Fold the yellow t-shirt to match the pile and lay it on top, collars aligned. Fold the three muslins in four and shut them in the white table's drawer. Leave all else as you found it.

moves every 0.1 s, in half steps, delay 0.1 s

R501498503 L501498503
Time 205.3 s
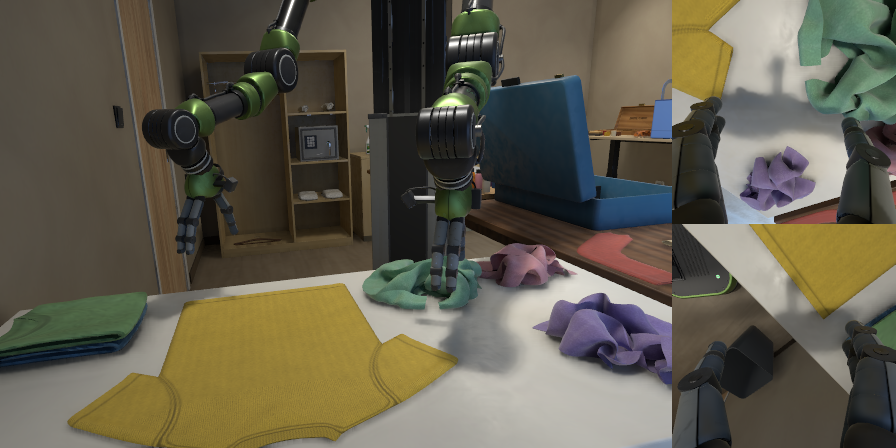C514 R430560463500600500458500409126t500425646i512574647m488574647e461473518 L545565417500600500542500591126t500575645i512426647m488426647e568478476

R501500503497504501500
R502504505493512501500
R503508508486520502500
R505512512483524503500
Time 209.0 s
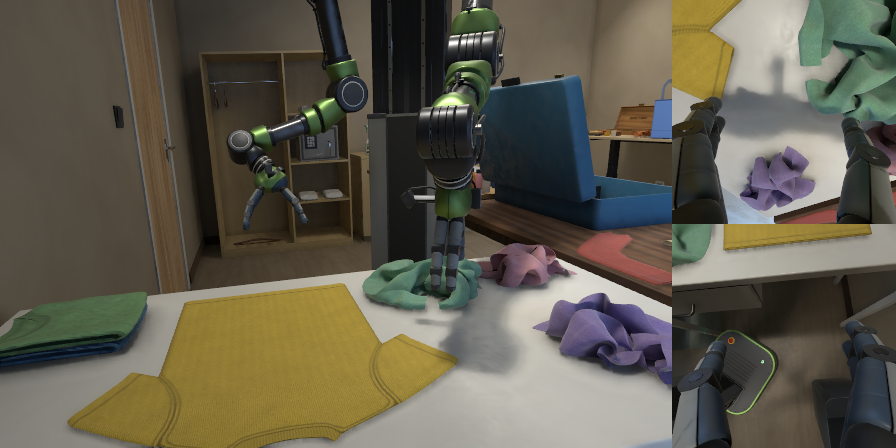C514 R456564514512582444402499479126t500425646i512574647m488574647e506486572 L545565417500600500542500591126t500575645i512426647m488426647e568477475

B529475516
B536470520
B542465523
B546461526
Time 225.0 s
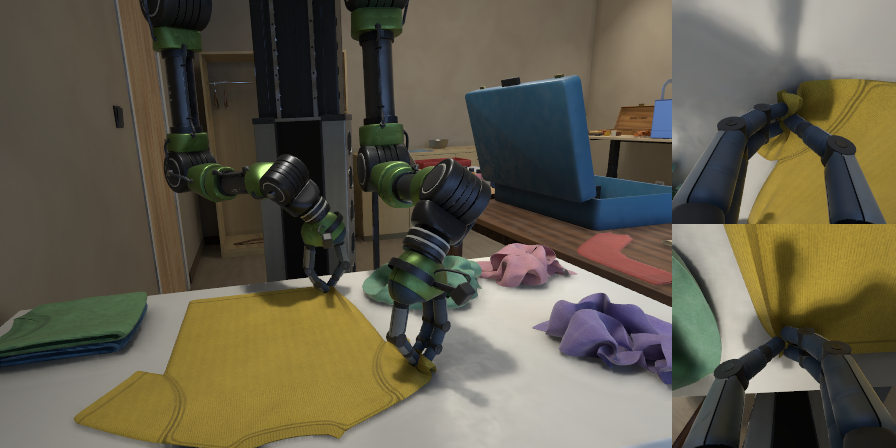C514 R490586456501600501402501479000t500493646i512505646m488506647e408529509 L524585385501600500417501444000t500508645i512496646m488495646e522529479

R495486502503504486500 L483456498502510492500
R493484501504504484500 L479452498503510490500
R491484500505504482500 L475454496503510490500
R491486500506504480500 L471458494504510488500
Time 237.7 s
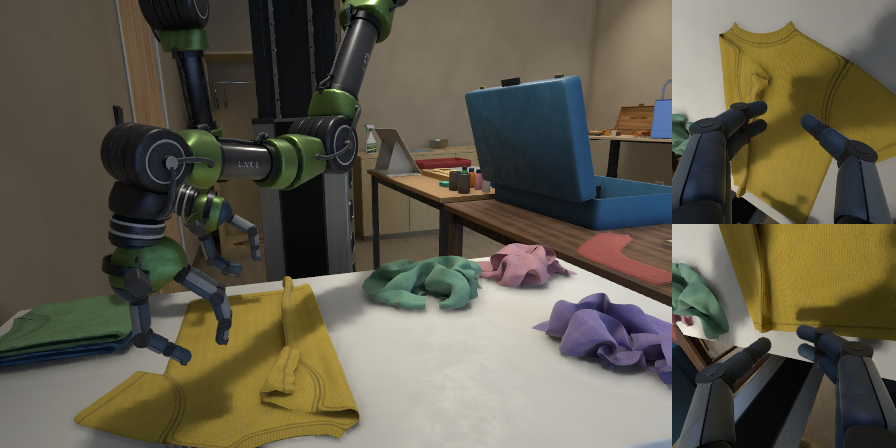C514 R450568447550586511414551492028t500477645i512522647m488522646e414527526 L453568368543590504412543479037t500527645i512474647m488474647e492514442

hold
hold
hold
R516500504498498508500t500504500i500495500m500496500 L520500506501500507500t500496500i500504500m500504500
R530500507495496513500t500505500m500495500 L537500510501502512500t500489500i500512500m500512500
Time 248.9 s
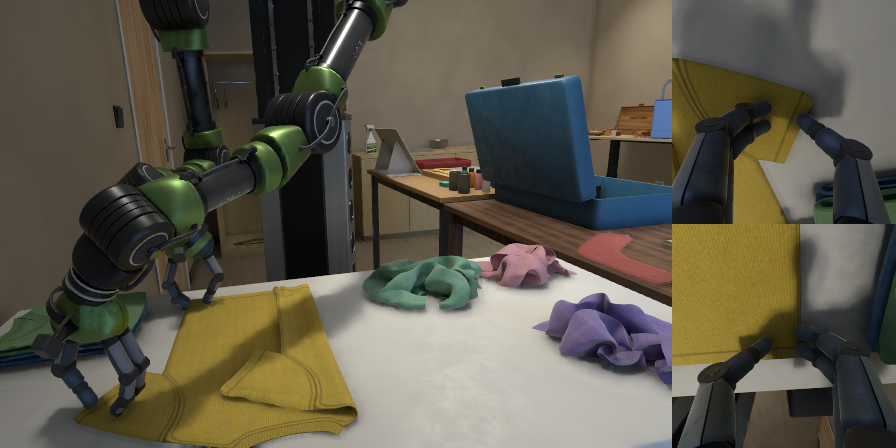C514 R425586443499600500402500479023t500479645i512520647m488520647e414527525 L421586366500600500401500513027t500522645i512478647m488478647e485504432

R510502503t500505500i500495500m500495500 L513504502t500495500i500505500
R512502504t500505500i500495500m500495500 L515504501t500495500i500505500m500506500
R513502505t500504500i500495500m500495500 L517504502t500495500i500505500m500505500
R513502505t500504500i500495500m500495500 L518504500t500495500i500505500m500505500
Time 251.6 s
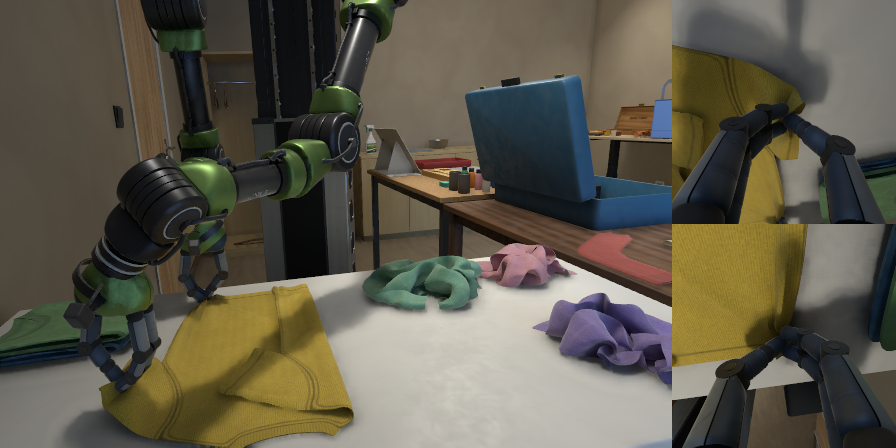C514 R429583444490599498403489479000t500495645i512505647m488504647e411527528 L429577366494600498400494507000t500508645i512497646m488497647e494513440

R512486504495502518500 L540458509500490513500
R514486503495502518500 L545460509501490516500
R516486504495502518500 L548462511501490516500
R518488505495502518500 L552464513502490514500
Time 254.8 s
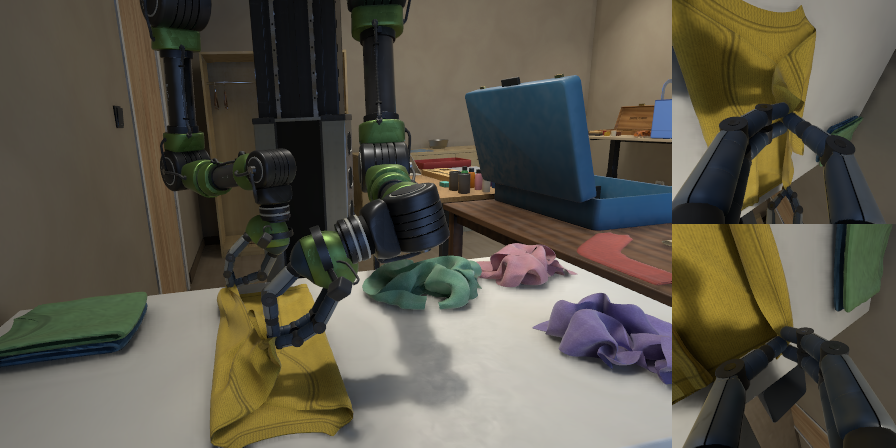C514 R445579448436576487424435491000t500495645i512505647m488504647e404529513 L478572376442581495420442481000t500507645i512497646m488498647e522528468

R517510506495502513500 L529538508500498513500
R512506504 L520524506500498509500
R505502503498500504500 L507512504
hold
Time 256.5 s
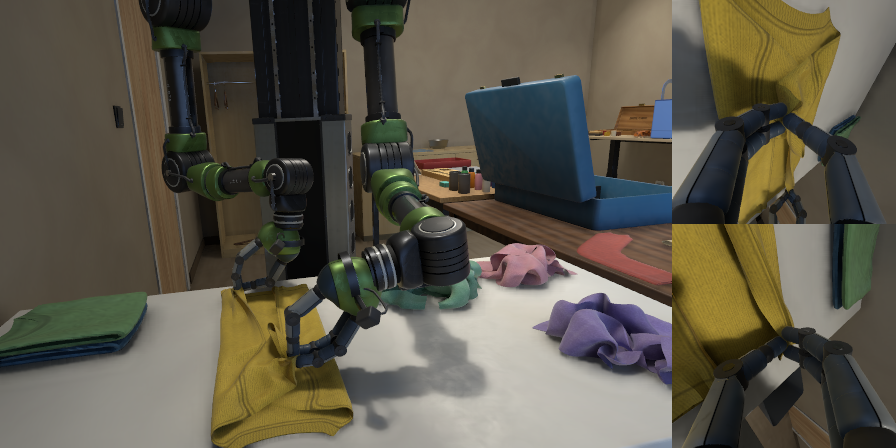C514 R448581448431571485429429494000t500493644i512507646m488507646e407529509 L483579377436577494426436480000t500508644i512493645m488494646e523528468

Rt500493500i500507500m500507500 Lt500507501i500492501m500491501
Rt500498500i500502500m500502500 Li500498500m500497500
hold
Lm500501500
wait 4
L498498504
hold
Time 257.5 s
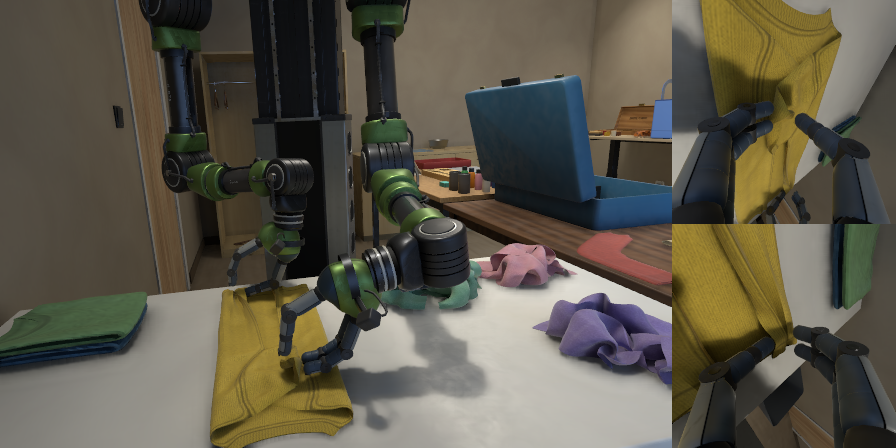C514 R448581448431571485429430494021t500480645i512518646m488518647e407529509 L483580377436577494426436480023t500521646i512481647m488481647e523528468

hold
hold
R499500502501500494500 L499500502501502494500
R501500503505498487500 L501500503500502487500
R501500503506498479500 L502500501501500480500
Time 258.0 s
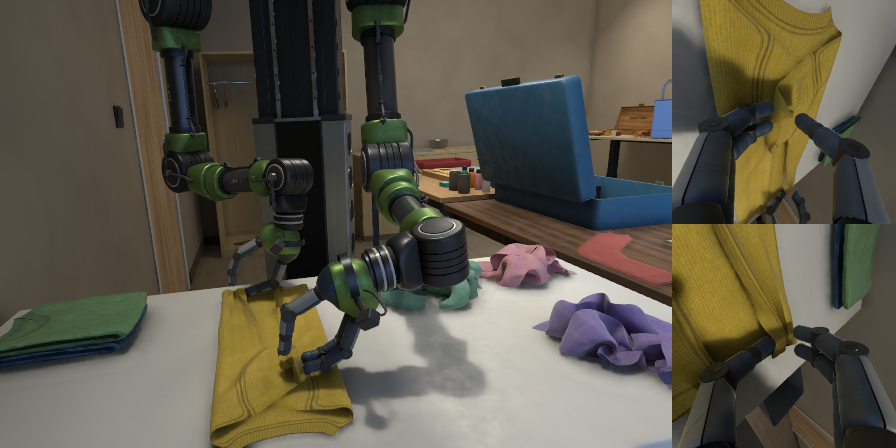C514 R448581448431571485429430494021t500480645i512518646m488518647e406529509 L483580378437577495425437480023t500521646i512481647m488481647e523528468

R501498503508496475500 L503500504500500478500
R502498501507498472500 L503500504501500476500
R504498502507498472500 L504500505501500476500
R504500502507496472500 L507500504502500474500
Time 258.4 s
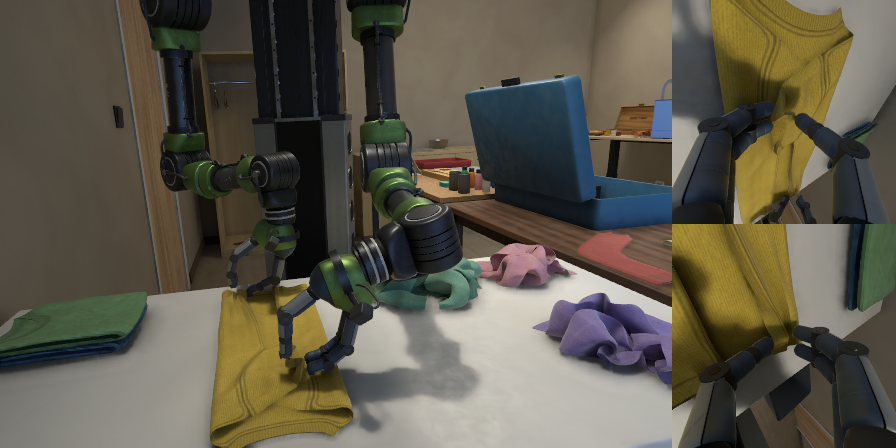C514 R449581448443581488420441489021t500480645i512518646m488518647e404529513 L484580378447585495417447480023t500521646i512481647m488481647e522528469

R505500503507496470500 L509500505500500473500
R504500502507496468500 L510500503501502471500
R505500503507496468500 L509502505501500471500
R505502503507496468500 L511502505502500470500
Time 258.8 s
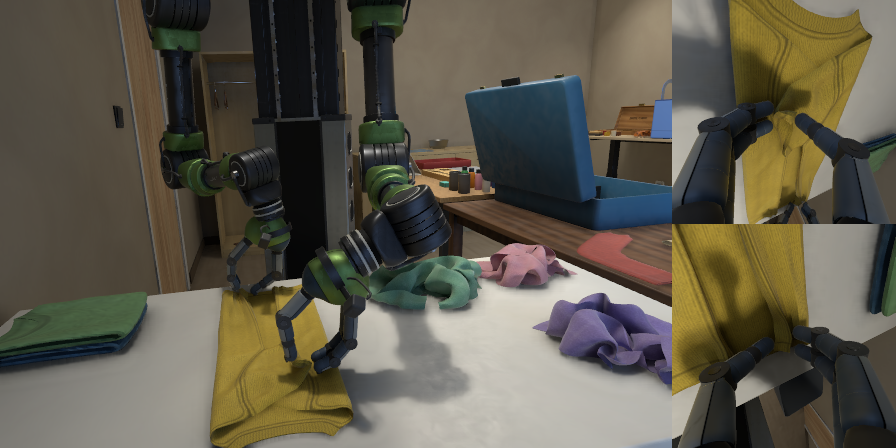C514 R450582449459591491411458485021t500480645i512518646m488518647e402528517 L486581378462592496410462480023t500521646i512481647m488481647e522528470

R505502503507496468500 L513502505502500470500
R507504504508496466500 L515502505503500468500
R507504504508498466500 L518502505503500468500
R509502505508498466500 L521502506503500468500
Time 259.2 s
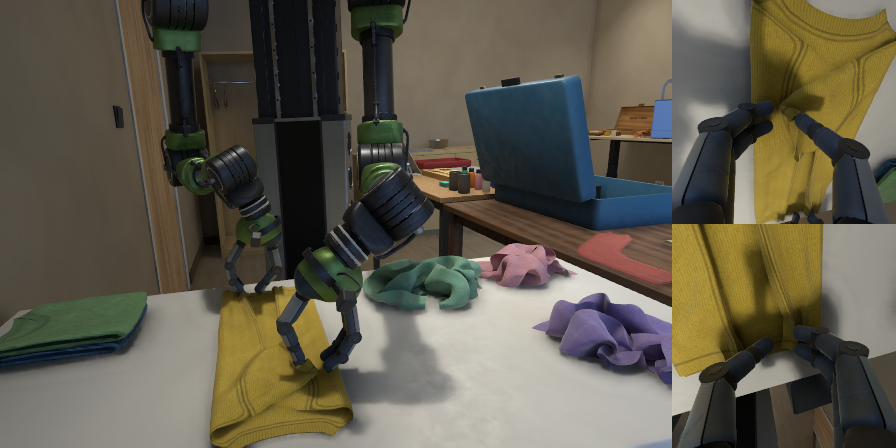C514 R451582449478597495404478481021t500480645i512518646m488518647e402527522 L488581379480598498404480479023t500521646i512481647m488481647e521528470

R512500504507498468500 L526500506504500471500
R520500506506498476500 L535500511502500479500
R525500508 L544498511502500487500
R525496508 L546496512
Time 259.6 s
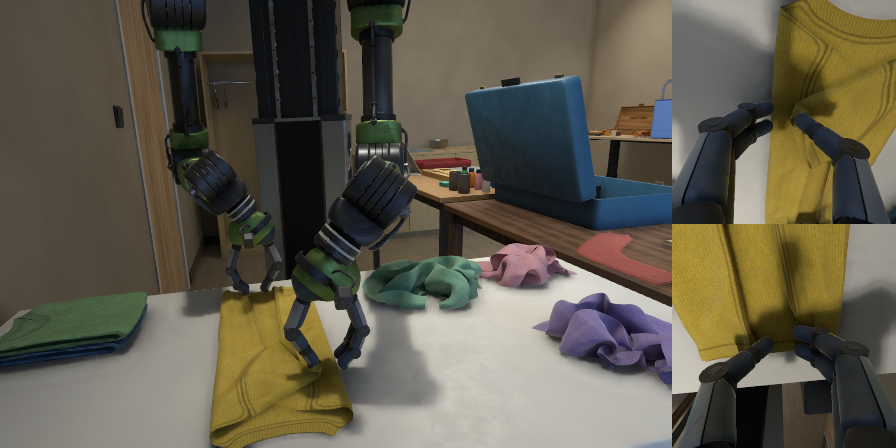C514 R454583449498600500402498479021t500480645i512518646m488518647e404527525 L493582380498600500402498479023t500521646i512481647m488481647e520528470

R521492506 L540492509
R516484504 L531486509
R512474504 L521476506
R505462503 L515464505
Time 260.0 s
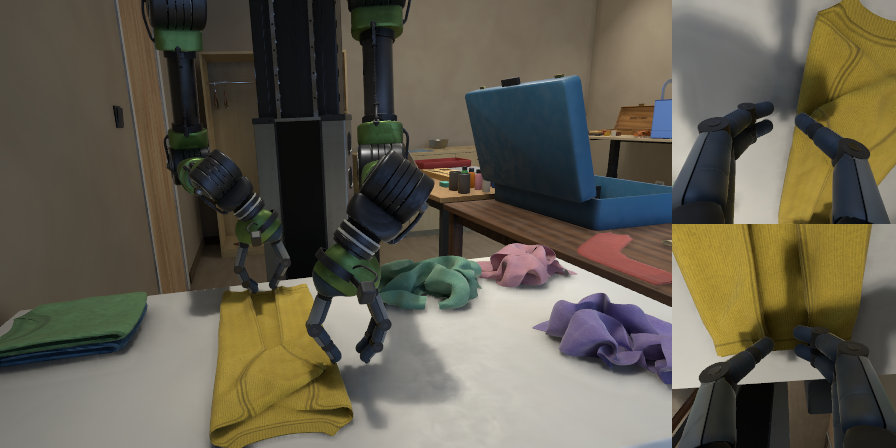C514 R458582450499600500402499479021t500480645i512518646m488518647e403527524 L501581381500600500402500479023t500521646i512481647m488481647e521529471

R504454502 L512458504
R503450504 L507452504
R502452501 L505452503
R501466503 L502466501
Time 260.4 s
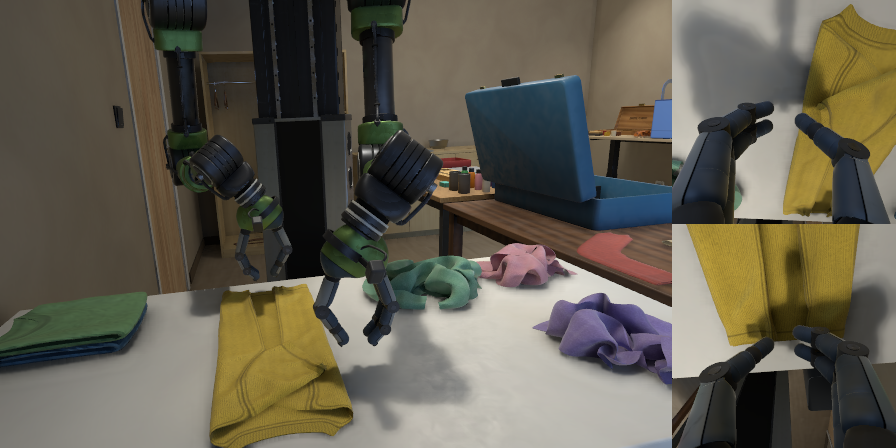C514 R459574451499600500402499479021t500480645i512518646m488518647e403527523 L503574382500600500402500479023t500521646i512481647m488481647e521529471

hold
hold
hold
R473500495500502504500t500496500i500505500m500504500 L496498482500500496500t500504500i500496500m500496500
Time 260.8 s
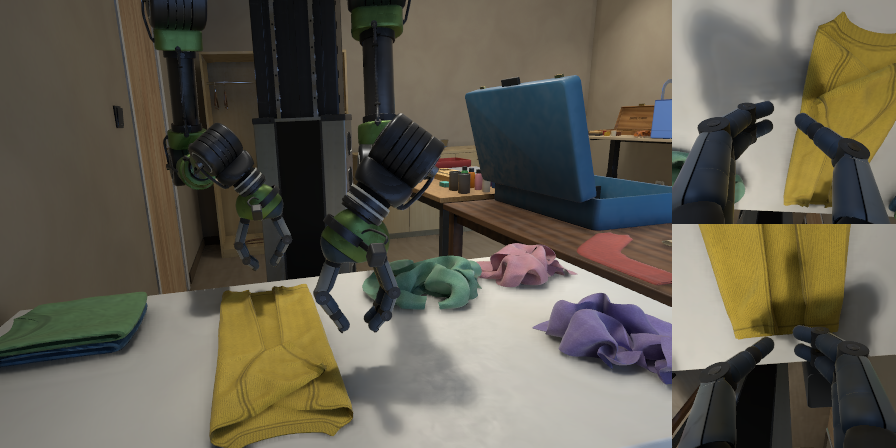C514 R459570451499600500402499479021t500480645i512518646m488518647e403527523 L503570382500600500402500479023t500521646i512481647m488481647e521529471

R446500491499506511500t500491500i500510500m500509500 L490500461503500490500t500508500i500491500m500491500
R427502490497510514500m500509500 L486502444503500486500i500492500m500492500
R423504488497512519500 L486504439504500484500
R425508489497512519500 L486506444503500481500
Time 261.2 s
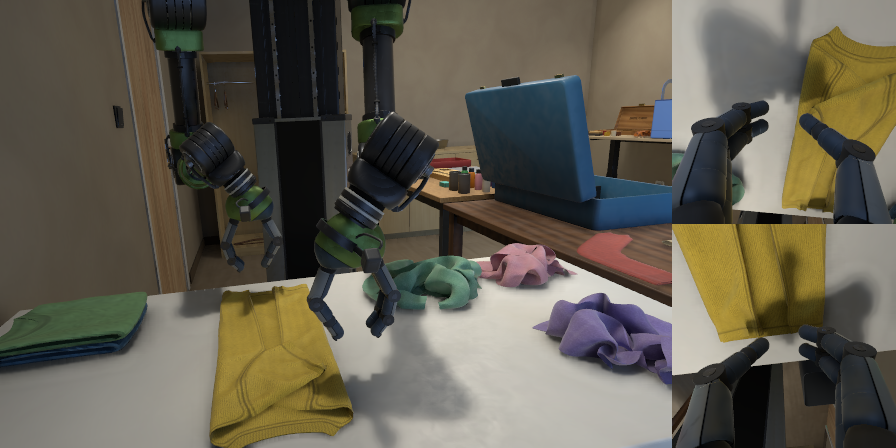C514 R452570449495600500402495482035t500473646i512526646m488525647e404527525 L502570376505600501402505479036t500527646i512474647m488474647e520527464

R433512490498512521500t500499500 L488510449504500479500
R445514494498512521500 L490514459504500479500
R460518495496512521500 L491516469503500481500
R477522497495510518500 L493522483502500483500
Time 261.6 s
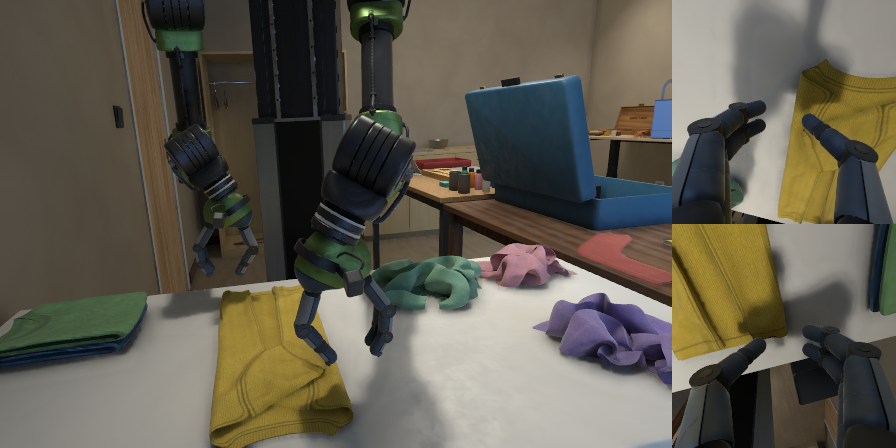C514 R439572447483599499402483490040t500471646i512528646m488528647e405527527 L500572366517598504404517479040t500529646i512472647m488472647e518524453

R489530499497508514500 L497528492502500487500
R497538501 L498538499
R499546502 L501544503
R499534502 L501534503
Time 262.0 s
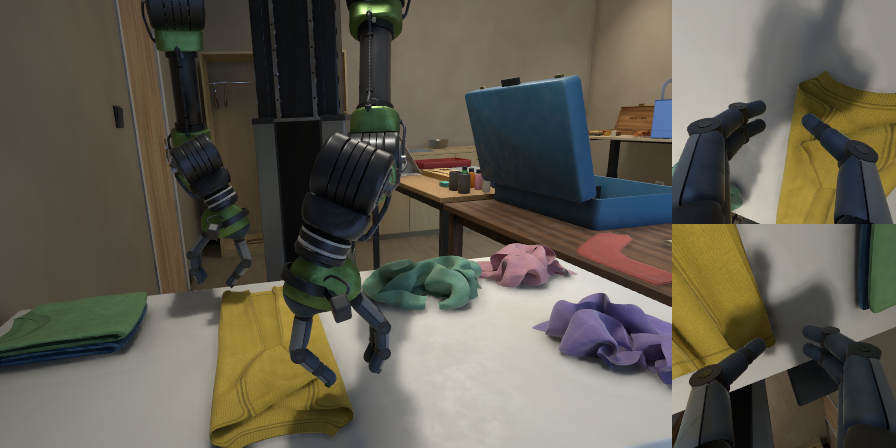C514 R436577446474597499404474495040t500471646i512528646m488528647e405526527 L500577364525597506406526480040t500529646i512472647m488472647e516522449

hold
hold
hold
hold
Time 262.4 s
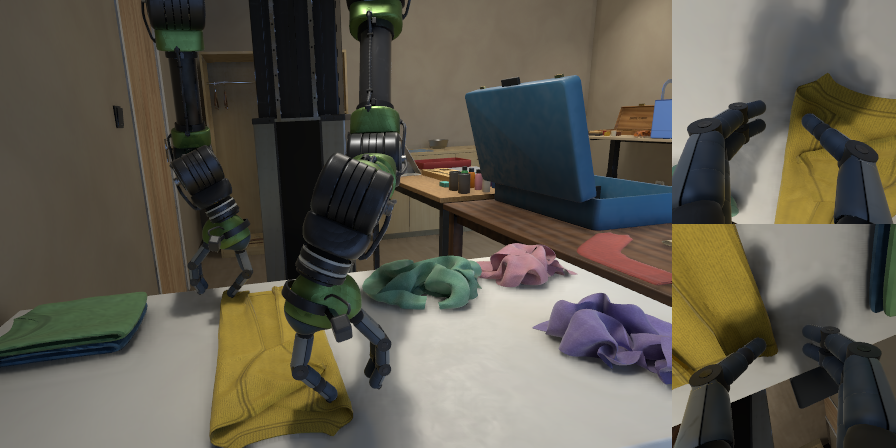C514 R436582446474596499404474495040t500471646i512528646m488528647e404526528 L500582364525597506406526480040t500529646i512472647m488472647e516522450

hold
R502500501 L501500503
L501502503
hold
R499500502 L502502501
hold
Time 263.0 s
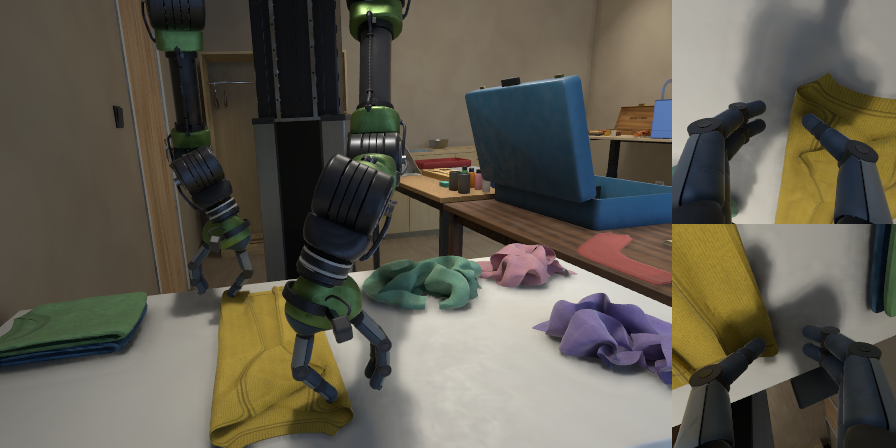C514 R436582446474596499404474495040t500471646i512528646m488528647e404526527 L500582364525597506406526480040t500529646i512472647m488472647e516523450

hold
L499500502
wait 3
R496500498 L507498504
R489500490 L517500506
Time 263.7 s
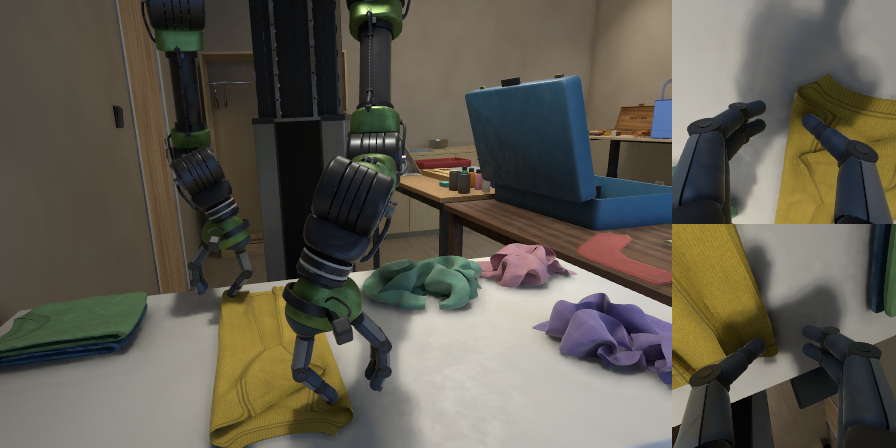C514 R436582446474596499404474495040t500471646i512528646m488528647e404526528 L500583364525597506406526480040t500529646i512472647m488472647e516523450

R485500481 L528500512498500499500
R481498477500502500500 L533502515
R478496473 L537500516
R475496469 L538502517
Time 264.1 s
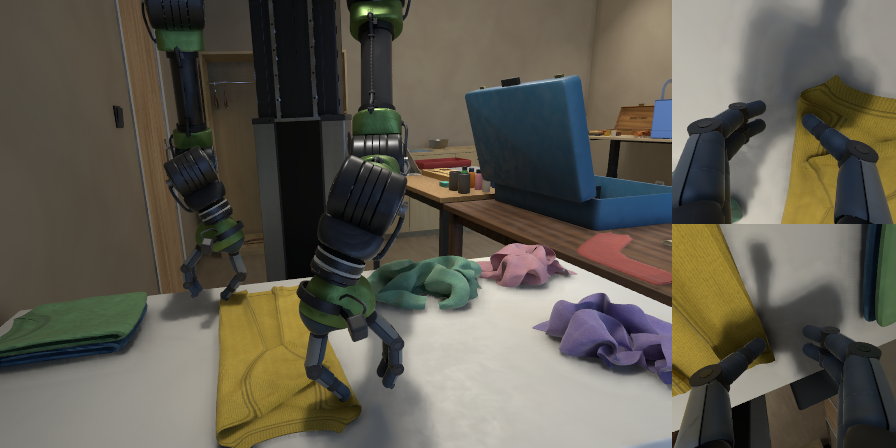C514 R433582443474597499404474496040t500471646i512528646m488528647e406527526 L505583366525597505406526480040t500529646i512472647m488472647e517523452

R475496465 L539502520
R478498464 L539500520
R479496462 L536496521
R481496463 L536494523
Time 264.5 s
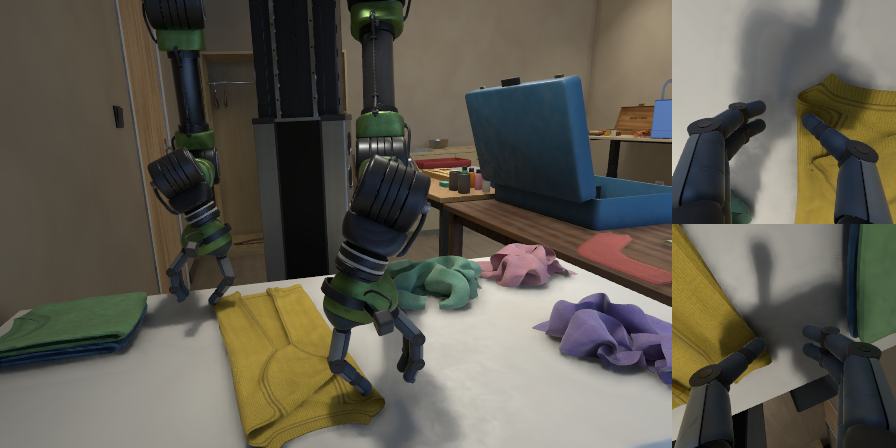C514 R429582436474597499403474496040t500471646i512528646m488528647e409528521 L512583369525597505406526480040t500529646i512472647m488472647e519525455

R482496461 L533494524
R484498465 L529496522
R486498466 L527500523
R487498469 L524502519
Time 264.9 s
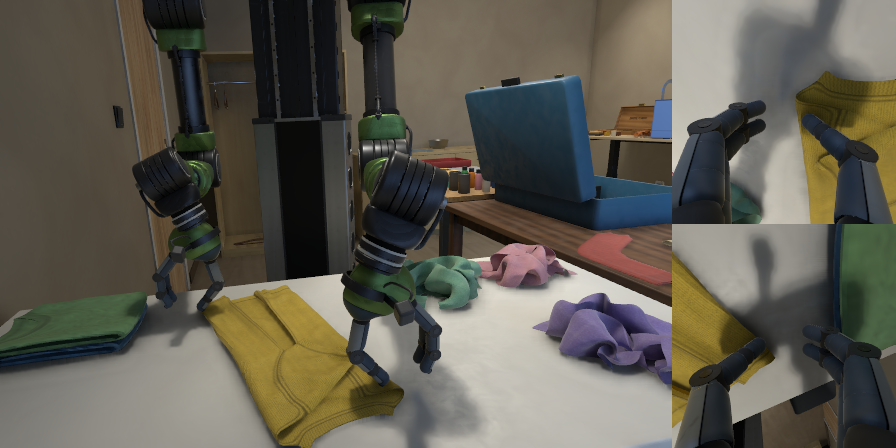C514 R425581429474597499404474496040t500471646i512528646m488528647e411529515 L517583373525597505406526480040t500529646i512472647m488472647e521526459

R490496475 L519502516
L511500510
hold
hold
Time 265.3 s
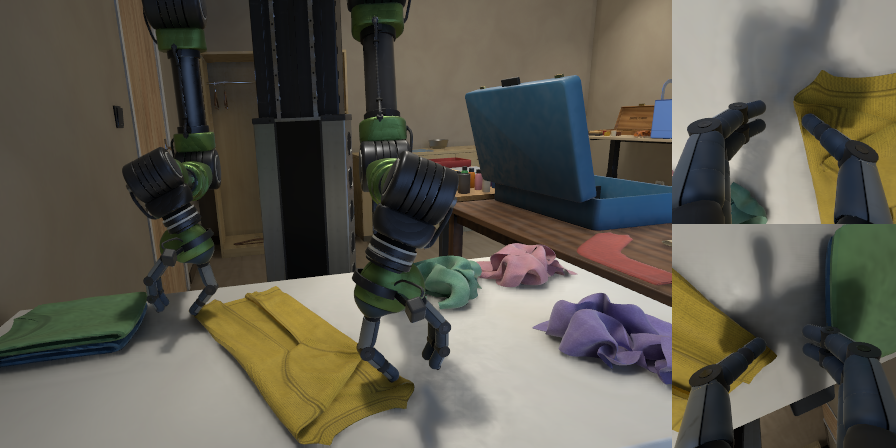C514 R424581425474597499404474496040t500471646i512528646m488528647e412529511 L520583375525597505406526480040t500529646i512472647m488472647e522527462

hold
R510500512
R519500521
R523500525 L500500504500498500500
R519500523
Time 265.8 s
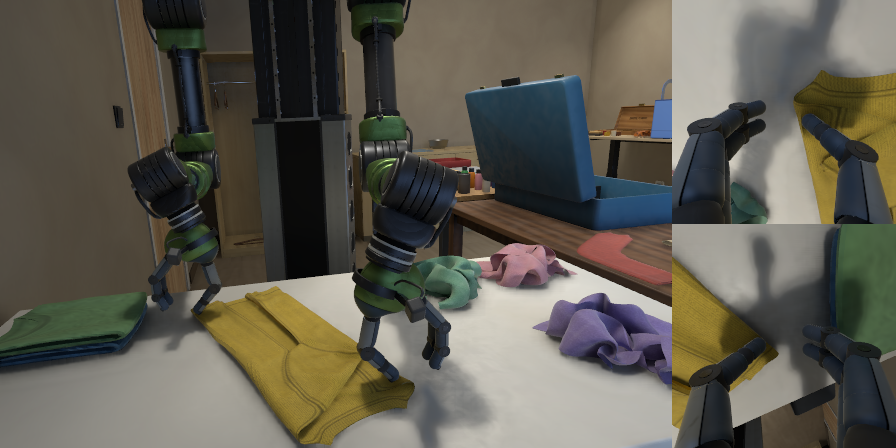C514 R426581427474596499404474496040t500471646i512528646m488528647e412529512 L520583375525597505406526480040t500529646i512472647m488472647e522527462

R515502519498500499500
R510504512
R505510507 L499502502
R501516503
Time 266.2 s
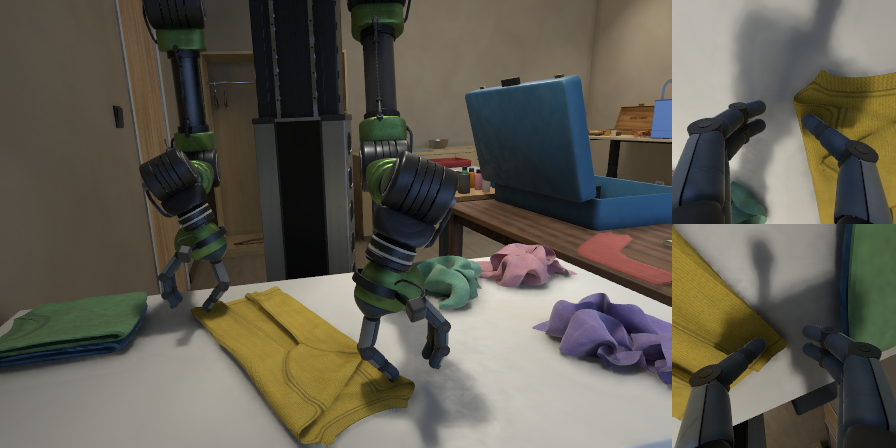C514 R428581430474597499404474496040t500471646i512528646m488528647e411529515 L520583375525597506406526479040t500529646i512472647m488472647e522527462

R501514503 L499502502
R499508502
Lt500501500
hold
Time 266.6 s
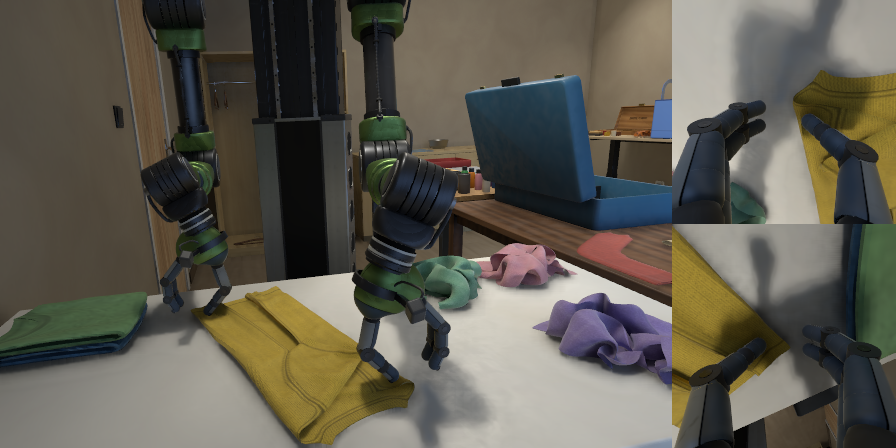C514 R429584430474597498403474496039t500471645i512528646m488528647e411529515 L520584375525597505406526479039t500529646i512472647m488472647e522527462

hold
Rt500499500
hold
R498500495 L504500505t500501500
R493500483 L512500513
R489500469 L520500519
R486500461501500503500 L524500523500502500500
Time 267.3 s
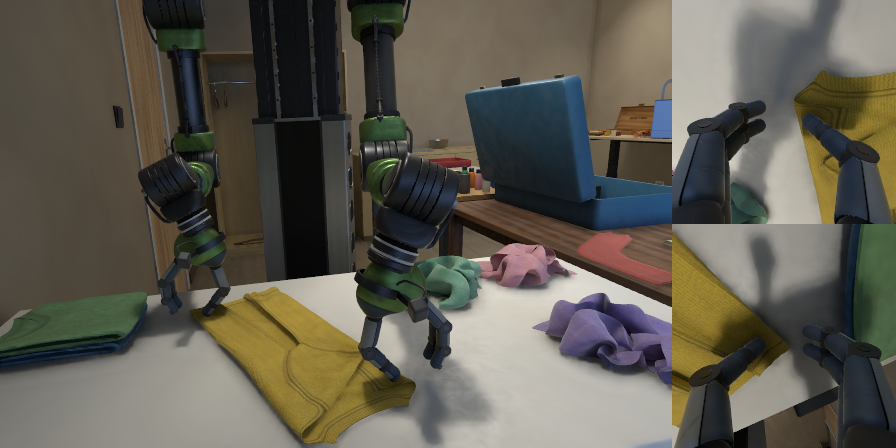C514 R428584428474597499403474496040t500471645i512528646m488528647e411529514 L521584376525597505406526479040t500529645i512472647m488472647e522527463

R486500457 L528500525
R487500455t500499501 L527500527
R488500453 L526500529
R489500452 L524500532
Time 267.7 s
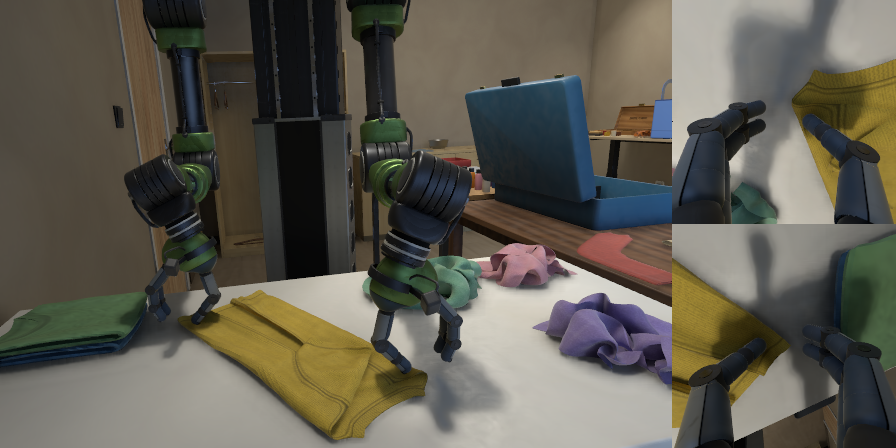C514 R426584420473596499404473496039t500471645i512528646m488528647e412530507 L526584380525597505405525480041t500530645i512472647m488472647e522528467

R489500447 L521500533
R490500445t500498500 L520500535
R492500444 L520500535
R495500444 L519500537
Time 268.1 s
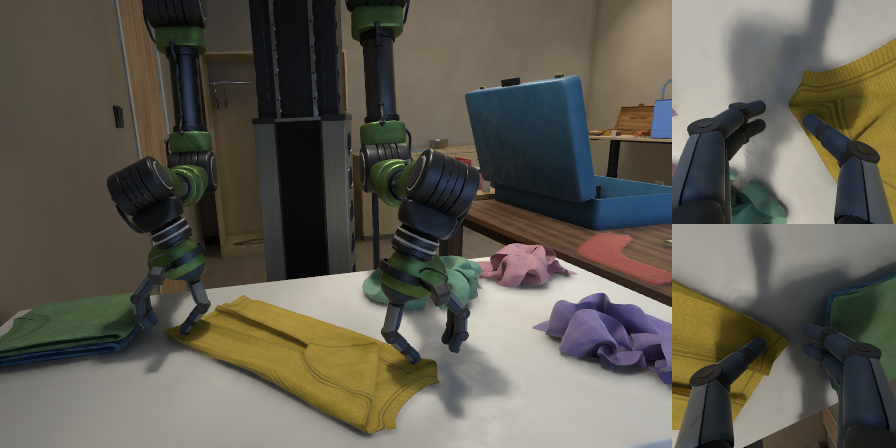C514 R424584411473596499404473496040t500471646i512528646m488528647e413529498 L530584386525597505405525480040t500529645i512472647m488472647e523529472

R499500441 L517500538
R501500440 L514500539
R503500441 L512500538
R504500439 L510500539t500499500
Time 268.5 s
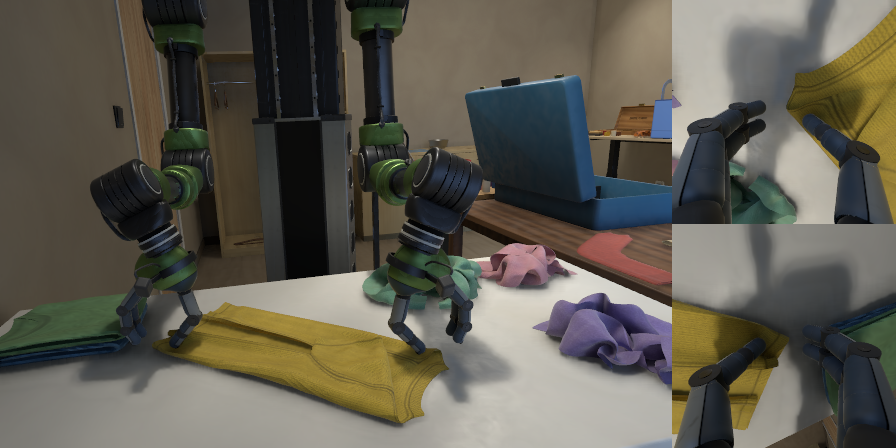C514 R424584400473596499404473496040t500471645i512528646m488528647e414528487 L533584393525597505405525480040t500529645i512472647m488472647e522529478

R506500440 L508500538
R509500439 L505500539
R511500443 L503500538
R513500444t500498501 L501500537
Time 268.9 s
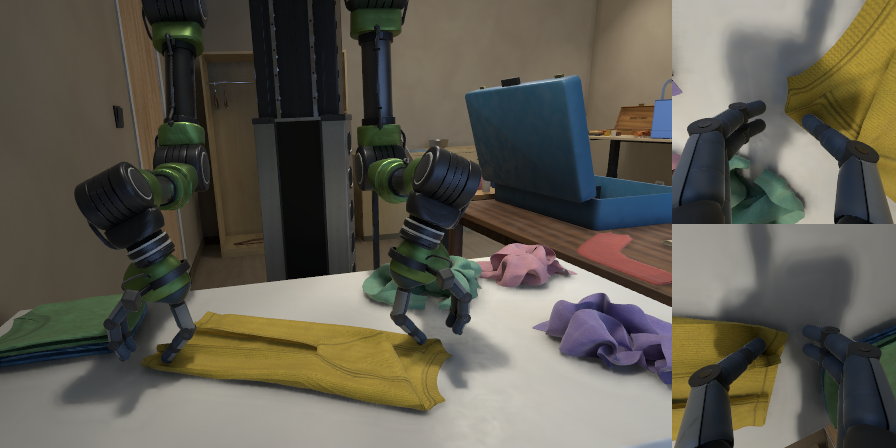C514 R425584389473596499404473496040t500471645i512528646m488528647e415525476 L534584399525597505405525480039t500528645i512472647m488472647e521530484

R515500445 L501500534
R517500446 L498500535t500501501
R518500446 L497500532
R519502449 L495500531
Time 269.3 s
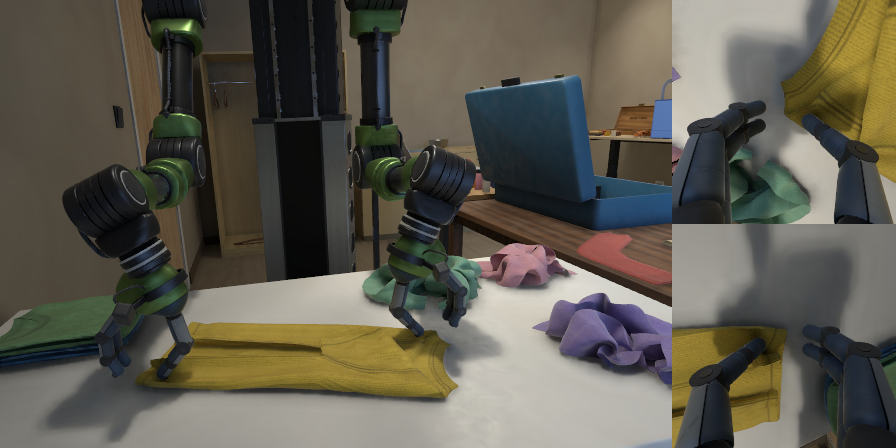C514 R428584379473596499404473496040t500471646i512528646m488528647e417521466 L534584405525597505406526479039t500529646i512472647m488472647e520529490

R520502452 L493500530t500501500
R521500455 L492500529
R519500458 L491500527
R520500461 L492500525t500501500
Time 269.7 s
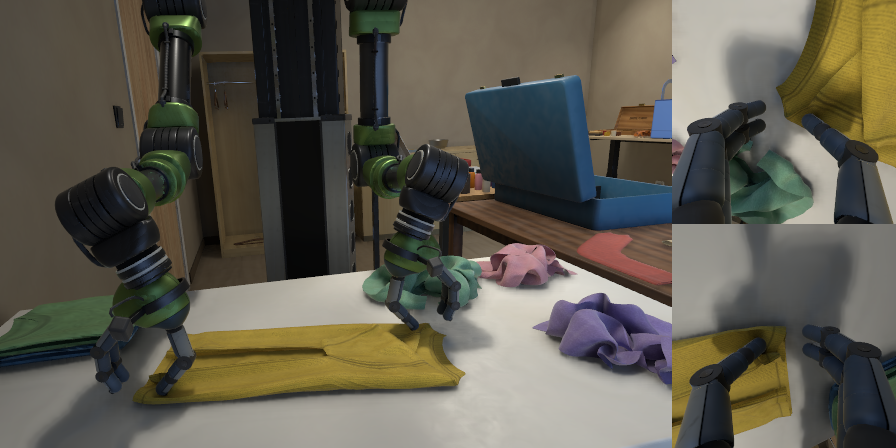C514 R432584370473596499404473496039t500471646i512528646m488528647e419516456 L533584410525597505406526479040t500529646i512472647m488472647e519529495

R521502464 L491500522
R521502464 L490500520
R516500472t500497500 L492500516t500501500
R510500485 L495500511
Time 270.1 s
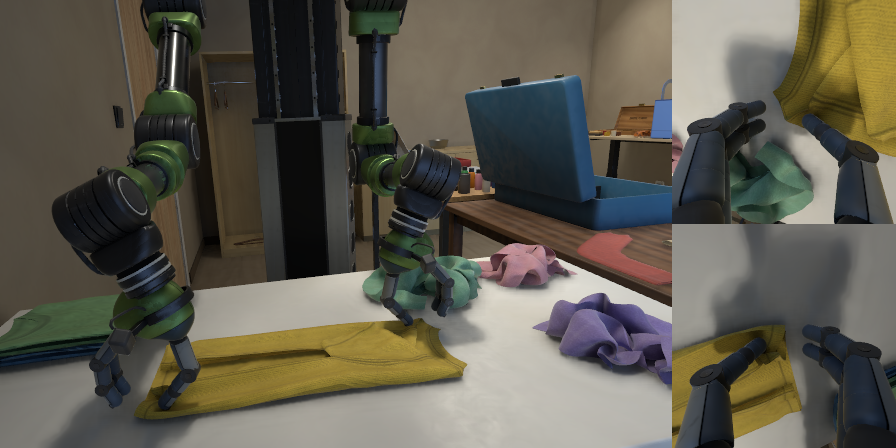C514 R435584363473596499404473496039t500472646i512528646m488528647e421510448 L532584414525597505406526479040t500529646i512472647m488472647e519528499

hold
hold
hold
R499474502 L499474502
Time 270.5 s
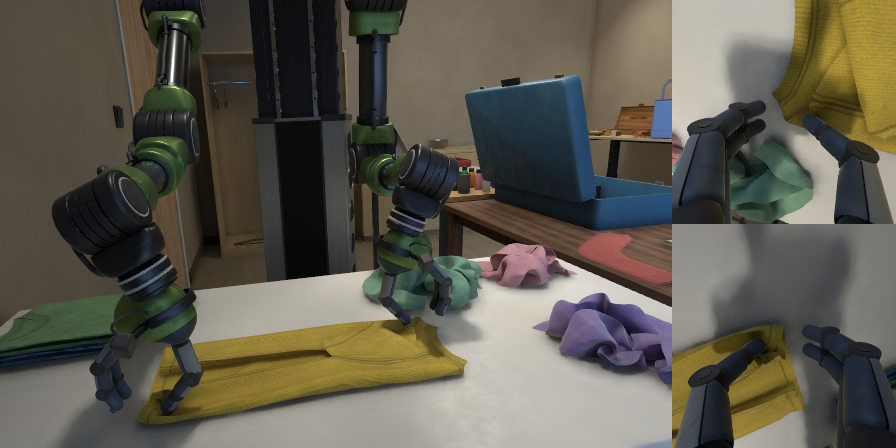C514 R436584361473596499404473496040t500471645i512528646m488528647e422508445 L531584415525597505406526479040t500529645i512472647m488472647e518528501

R499450502 L499450502
R498444504498502499500t500499500 L498442499
R496456507499502497500t500501500 L496452500501500503500
R495474513498504495500t500502500 L486466493500500504500t500499500
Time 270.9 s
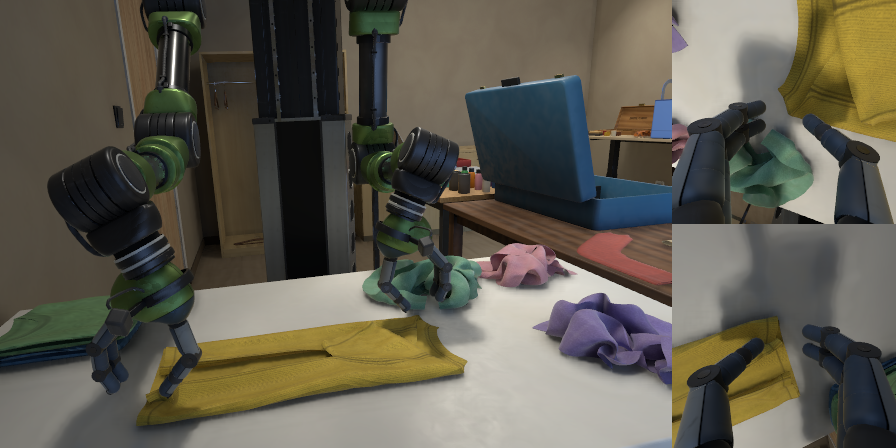C514 R436576361474596499404474497042t500469646i512528646m488528647e421509447 L531576415525597505406526480041t500530645i512472647m488472647e519528500

R494482521499506493500 L476474485499502506500
R493488532498508490500 L460478473499502506500
R490490542498508490500 L446480466498502508500
R487490552498508490500 L431482456498502508500
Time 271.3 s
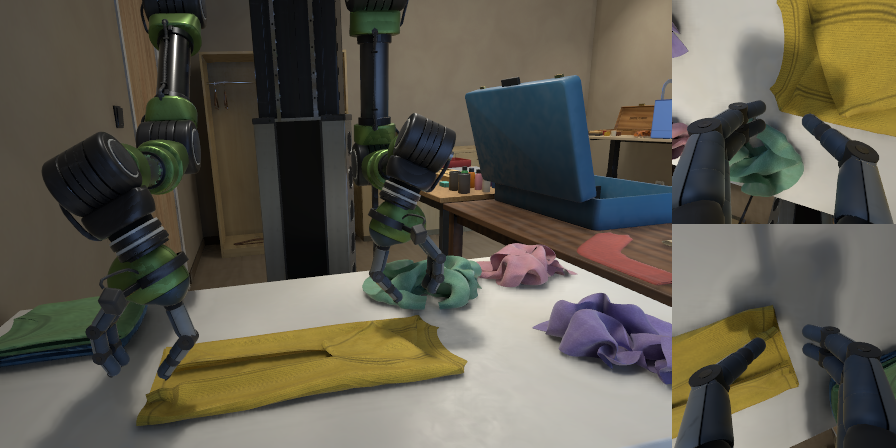C514 R435573365478598499402478500040t500471646i512528646m488528647e420513451 L526572411521598505404522480040t500529645i512472647m488472647e520529497

R485492560498508490500 L421484448498502508500
R484492566499510488500 L409486440500502509500
R485494569499510488500 L399488437499502511500
R487496565499510488500 L394490435497502510500
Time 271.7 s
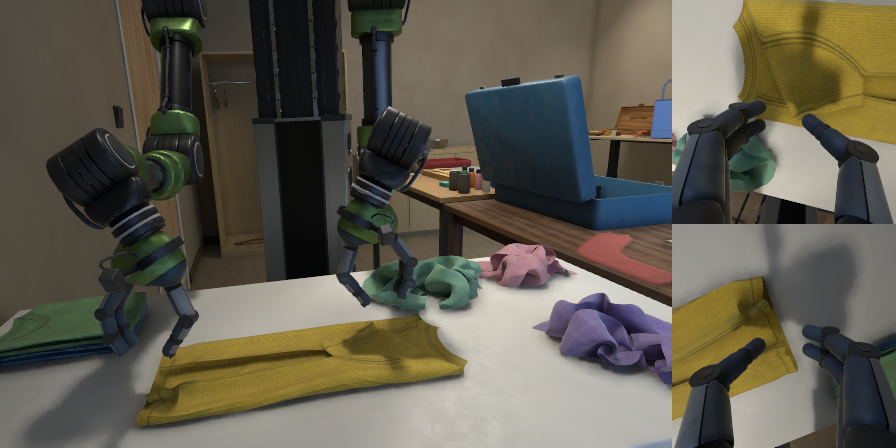C514 R433572376485599498401485506040t500471646i512528646m488528647e417519462 L511569401517598504403517481040t500529645i512472647m488472647e521530488

R487496561498510490500 L394490435497502510500
R490498551498508490500 L398492437497502510500
R492498543498508490500 L402494441497500510500
R495500531500506491500 L408498446497502510500
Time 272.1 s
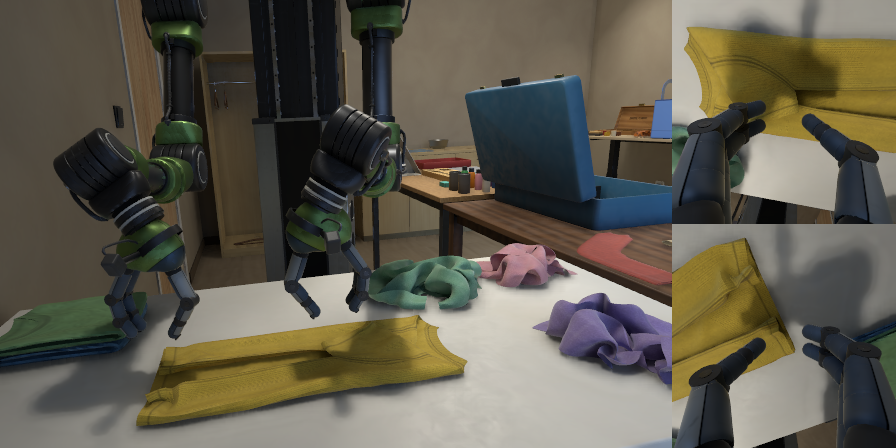C514 R431571386491600498401491512040t500471646i512528646m488528647e414524474 L492568389512599503402512482040t500529645i512472647m488472647e520529475

R496500525 L413502451498502508500
R499502520502502496500 L415504455498502508500
R500504518502502496500 L417506455499502506500
R503506517 L420508459497502505500
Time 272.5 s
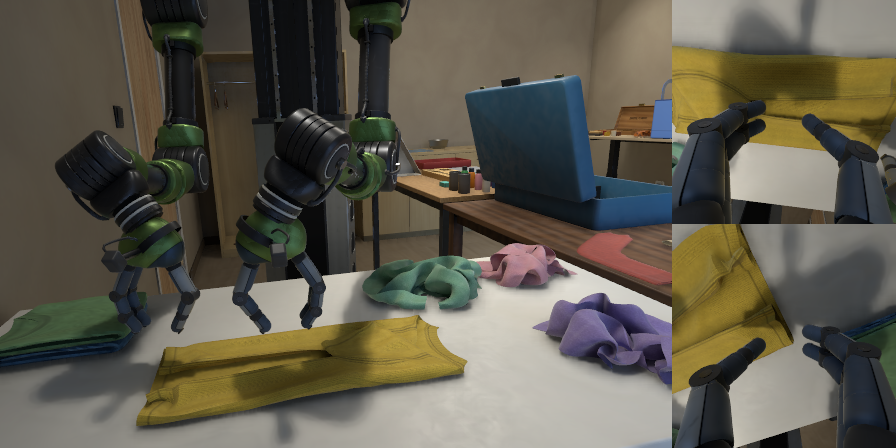C514 R431572390495600499401495514040t500471646i512528646m488528647e413526479 L476568380507600502402508483040t500529645i512472647m488472647e515527464

R503506517500502496500 L420510459497504505500
R503508515 L422514463
R502510514 L423514461497502505500
R503510511501502498500 L426516464497502505500
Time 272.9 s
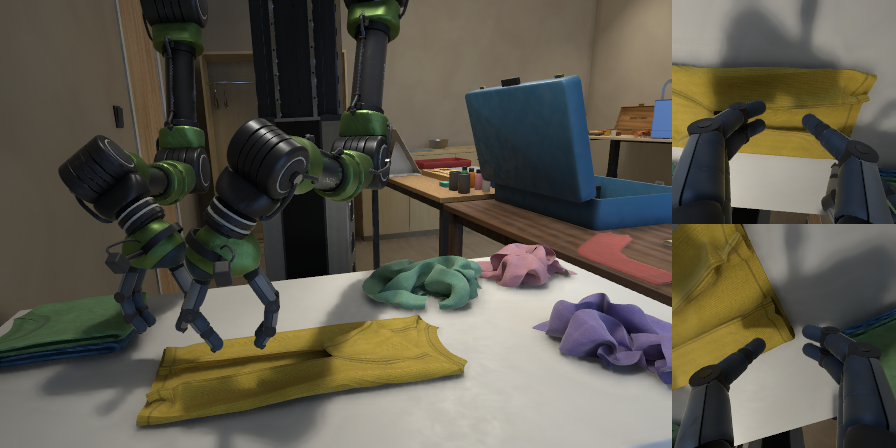C514 R431573393497600499401497515040t500471646i512528646m488528647e413527482 L462571372505600502401505485040t500529645i512472647m488472647e510524455

R506510510502502496500 L428516465497502505500
R506510510 L433518468497502505500
R505512507500502496500 L437518470
R505512507 L439518474500502504500
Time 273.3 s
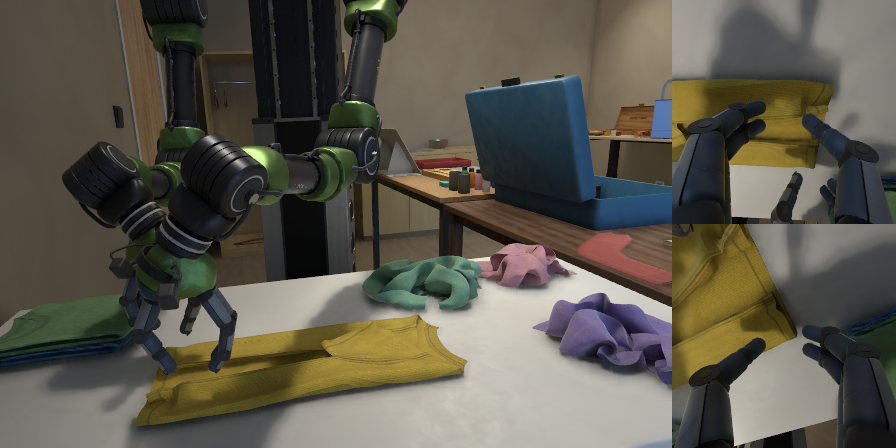C514 R432575394499600500401499516040t500471646i512528646m488528647e413527483 L449574366503600501401503486040t500529645i512472647m488472647e503520447

R504510505 L445516476500502504500
R504506505 L463512485
hold
hold
